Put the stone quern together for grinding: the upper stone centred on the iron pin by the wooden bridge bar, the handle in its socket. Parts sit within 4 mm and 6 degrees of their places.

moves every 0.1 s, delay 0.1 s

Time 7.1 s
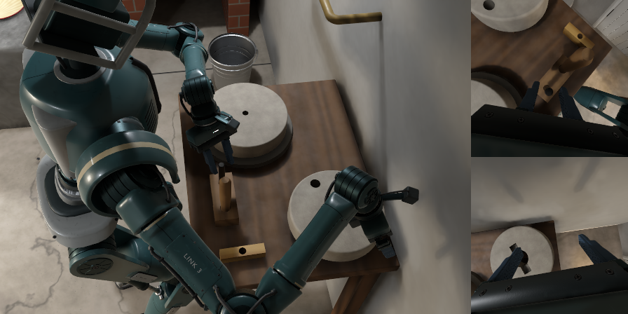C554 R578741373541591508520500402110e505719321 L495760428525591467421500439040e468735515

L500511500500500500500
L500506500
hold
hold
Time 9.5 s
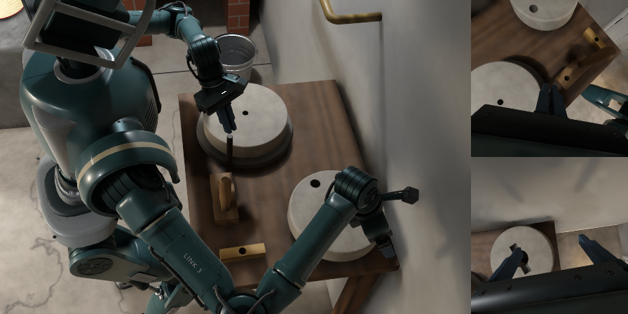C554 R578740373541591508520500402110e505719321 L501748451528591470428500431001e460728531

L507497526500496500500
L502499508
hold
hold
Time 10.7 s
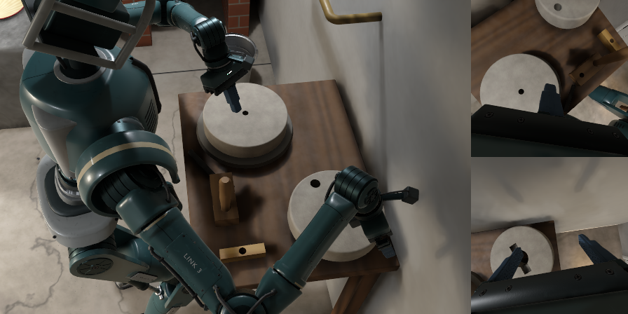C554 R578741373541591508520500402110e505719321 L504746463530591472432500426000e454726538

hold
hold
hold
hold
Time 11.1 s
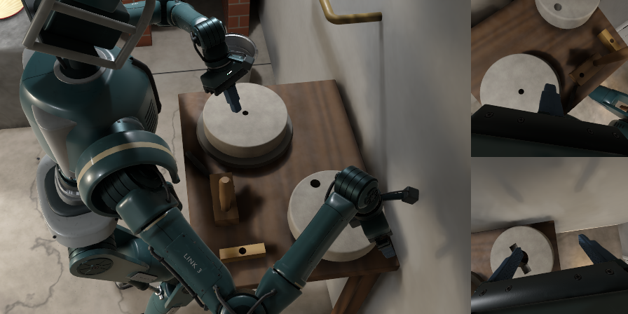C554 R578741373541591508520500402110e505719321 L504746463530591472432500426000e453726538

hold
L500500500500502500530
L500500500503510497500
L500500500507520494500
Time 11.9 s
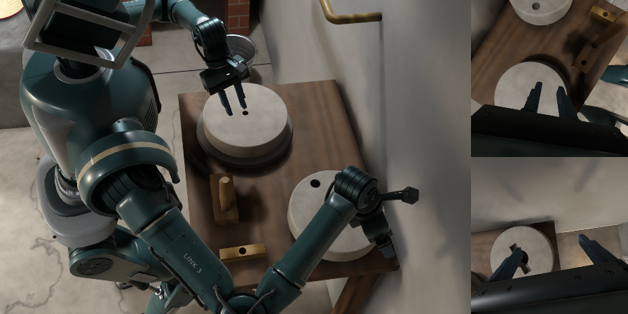C554 R578741373541591508520500402110e505719321 L504746463529592473411516458030e455722539

L499500501512537491500
L499500501513539491500
L500500500512540490500
L499501500512542490500
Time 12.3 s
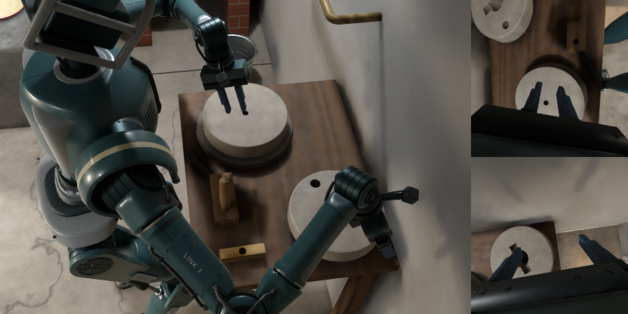C554 R578740373541591508520500402110e505719321 L504746463527593475405530508030e456718540

L495502499513543491500
L490504497513543491500
L484507494513543491500
L478510493513543492500
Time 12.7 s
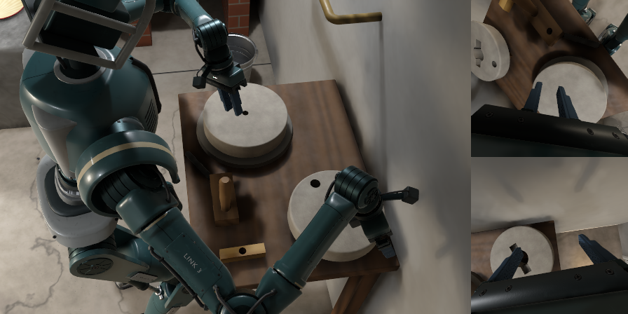C554 R578741373541591508520500402110e505719321 L502747462524594476441534574030e457715540

L473512491512543494500
L472514491511542495500
L471517491511540495500
L472519491510539495500
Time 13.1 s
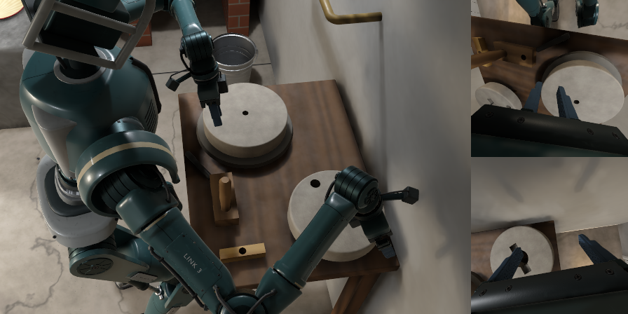C554 R578741373541591508520500402110e505719321 L492751459520596479494522597030e458714540

L474520491509537497500
L477521492508534498500
L481521494507531498500
L484521495506527499500
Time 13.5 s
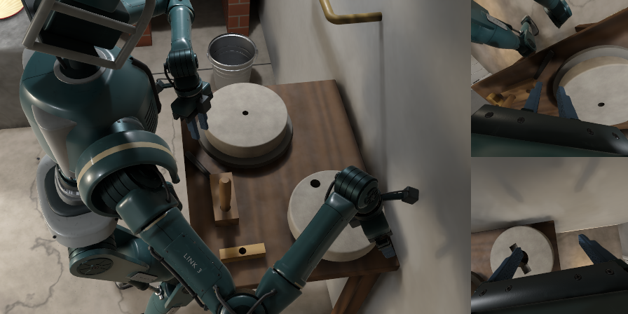C554 R578741373541591508520500402110e505719321 L479761455515598484556505583030e460716537

L489520497505516500500
L492519498503506501500
L495516499501501502500
L497513499501500502500
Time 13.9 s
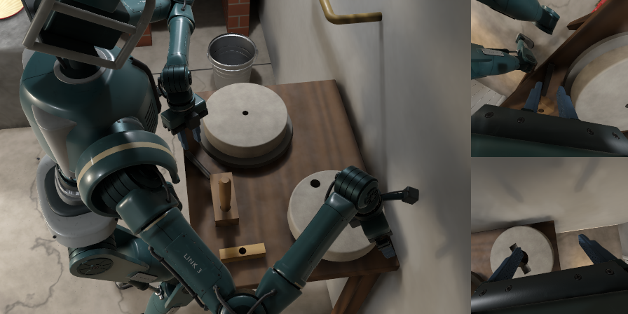C554 R578741373541591508520500402110e505719321 L474770453511599488576499565030e462719535

L499510500
L500506500
L500503500
hold
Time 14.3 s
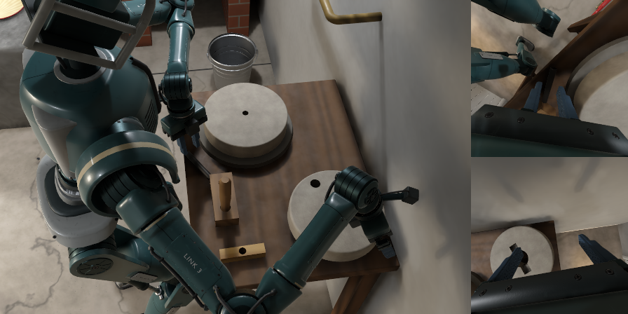C554 R578741373541591508520500402110e505719321 L473775453509599489576500565030e461721534

hold
hold
hold
L501506500500501500500
L503513500
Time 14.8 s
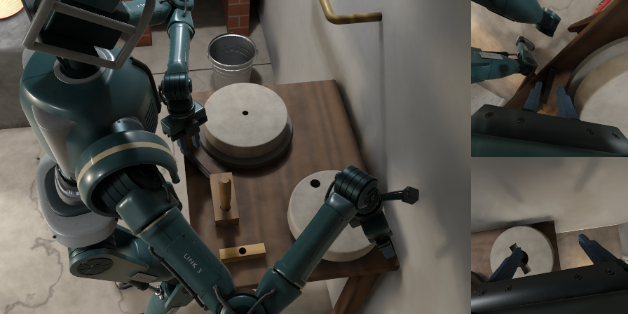C554 R578741373541591508520500402110e505719321 L473775453509599489576500565030e461721534

L503520500
L501524500500500500497
L500521499
L500515500
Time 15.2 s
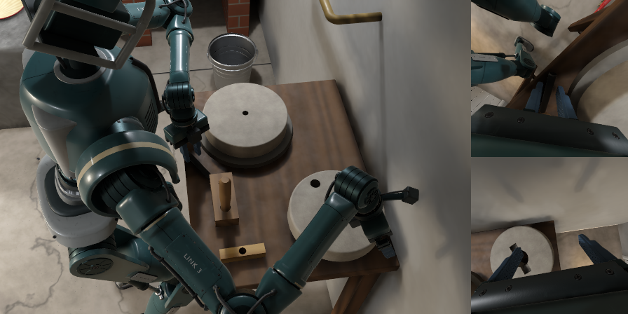C554 R578741373541591508520500402110e505719321 L474784453509599489577500564027e460725533

L500508500
hold
hold
L500500500
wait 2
L500500500500500500473
hold
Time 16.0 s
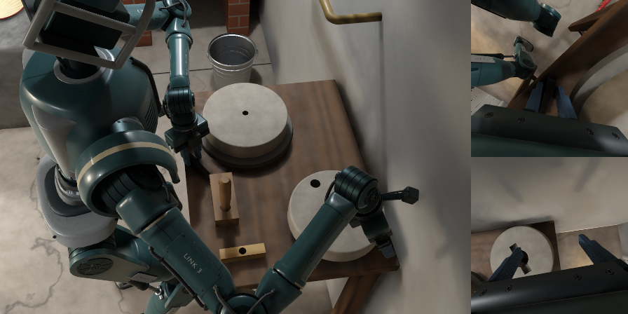C554 R578741373541591508520500402110e505719321 L474787453509599489577500564027e459727533

hold
hold
hold
hold
L500496500
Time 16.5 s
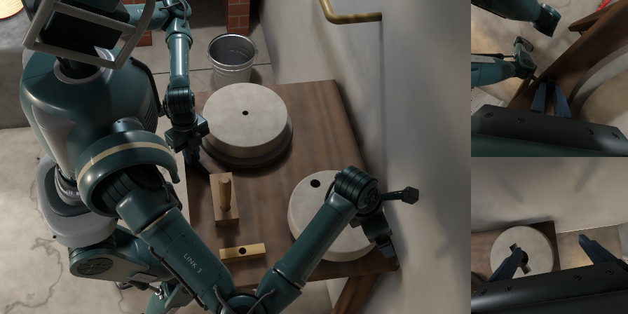C554 R578741373541591508520500402110e505719321 L474787453509599489577500564015e459727533

L500490500
L500478500
L500465500
L501458501500499502500e508482502
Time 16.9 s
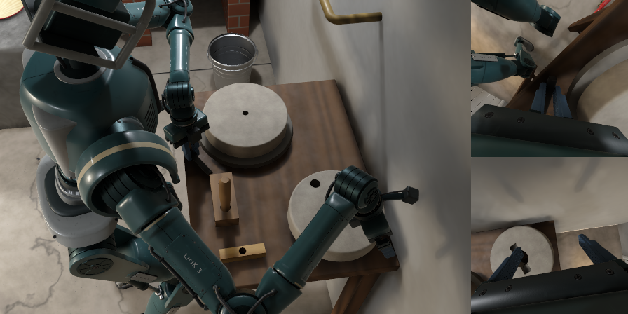C554 R578741373541591508520500402110e505719321 L474780453509599489577500564015e460724533

L503460504499496505500
L505469506498492508500
L506480507497489511500
L507489507497488513500
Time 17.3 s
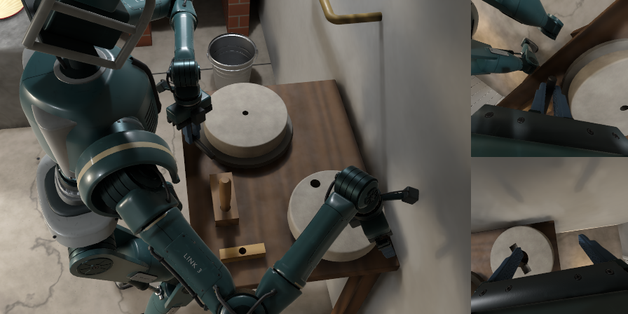C554 R578741373541591508520500402110e505719321 L476765455501599487570509571015e462716535

L507493507497488513500
L507495508497488513500
L507495508496488513500
L507495507496488513500
